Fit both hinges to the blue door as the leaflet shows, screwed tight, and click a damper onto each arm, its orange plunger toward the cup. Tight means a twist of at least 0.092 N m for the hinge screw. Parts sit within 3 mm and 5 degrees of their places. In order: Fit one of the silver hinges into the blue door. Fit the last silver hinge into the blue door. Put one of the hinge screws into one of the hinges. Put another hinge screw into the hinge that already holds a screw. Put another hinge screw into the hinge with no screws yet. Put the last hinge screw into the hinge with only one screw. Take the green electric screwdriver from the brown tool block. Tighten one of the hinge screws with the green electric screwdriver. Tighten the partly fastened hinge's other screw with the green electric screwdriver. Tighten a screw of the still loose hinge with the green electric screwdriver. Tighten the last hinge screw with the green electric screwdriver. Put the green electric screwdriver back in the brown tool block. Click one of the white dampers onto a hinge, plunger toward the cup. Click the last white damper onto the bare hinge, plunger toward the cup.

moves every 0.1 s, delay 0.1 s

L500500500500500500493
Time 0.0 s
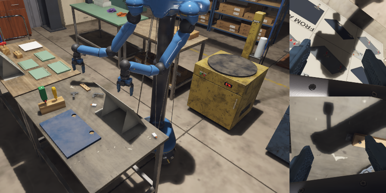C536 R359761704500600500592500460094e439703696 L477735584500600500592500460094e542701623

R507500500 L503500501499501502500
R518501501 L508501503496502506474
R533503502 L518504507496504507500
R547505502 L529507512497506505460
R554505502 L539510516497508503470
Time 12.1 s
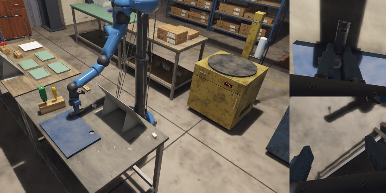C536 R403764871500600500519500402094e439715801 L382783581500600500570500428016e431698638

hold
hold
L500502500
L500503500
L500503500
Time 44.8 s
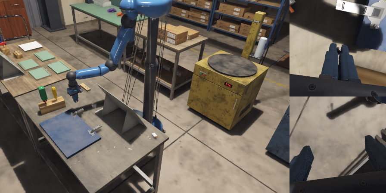C536 R452764862500600500500500400094e474715785 L377770597500600501428501431008e444707640

L506506446
L507511455
L506514471
L504515487
L502509497
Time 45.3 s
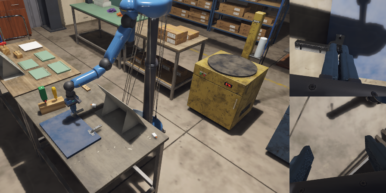C536 R452764861500600500500500400094e474715785 L380775571500600501428500431008e437697624

L500502500
hold
hold
L499508501
L499515501
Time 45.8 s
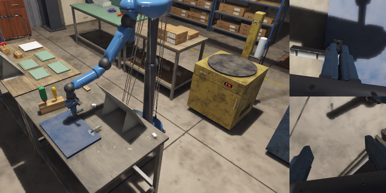C536 R452764862500600500500500400094e474715785 L380777570500600500428500430008e436696623

L499513500
L500509500
L500507500
L501506500
hold
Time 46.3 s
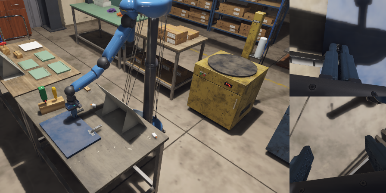C536 R452764862500600500500500400094e474715785 L380784570500600500428500431008e434693620

hold
L500500500
L500497500
hold
hold
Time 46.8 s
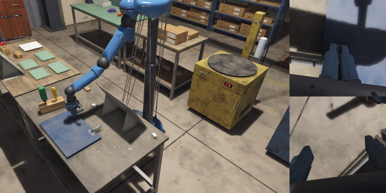C536 R452764861500600500500500400094e474716785 L380784570500600500428500431008e434693621

hold
L500498500499500500512
L500499500
hold
L501501500
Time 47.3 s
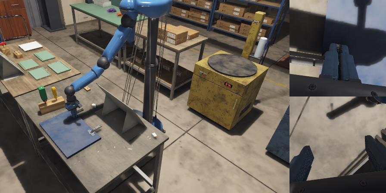C536 R452764862500600500500500400094e474715785 L380783570500600499428500431008e434693621

hold
hold
hold
hold
L500490500
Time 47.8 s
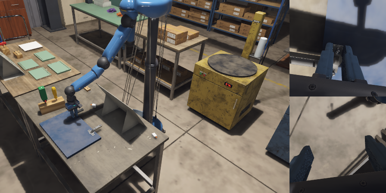C536 R452764862500600500500500400094e474715785 L380783570500600499428500430020e434693621

L499480501
L497480506
L494485514
L491493528
L489501543
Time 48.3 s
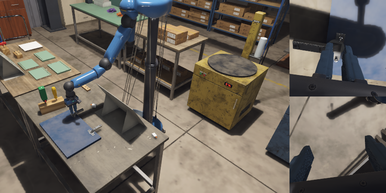C536 R453764862500600500500500400094e474715785 L378775574500600499428499430020e437698625

L492505553
L496505558
L500505560
L502504560
L504503559
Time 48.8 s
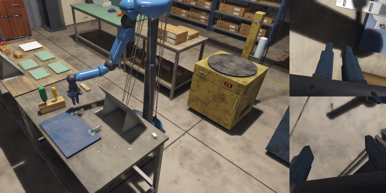C536 R452764862500600500500500400094e474715785 L376778605500600499428499430020e444707642

L504502559
L504500559
L504499560
L504499560
L504498559
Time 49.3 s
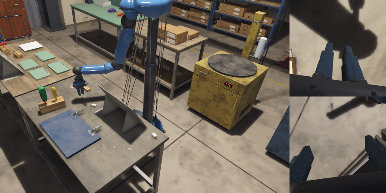C536 R452764862500600500500500400094e474715785 L378778638500600499428499430020e455713656

L503498559
L501498559
L499500554
L498504545
L498509530
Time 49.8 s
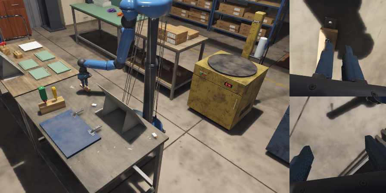C536 R453764862500600500500500400094e474715785 L379777669500600499428499430020e459715663

L498514515
L499517505
L499516501501500500480
L500509499
hold
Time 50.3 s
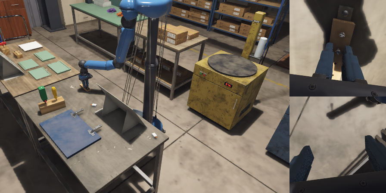C536 R452764862500600500500500400094e474715785 L379785675501600499428500430020e457714665

hold
hold
L500500500
hold
hold
L500491500
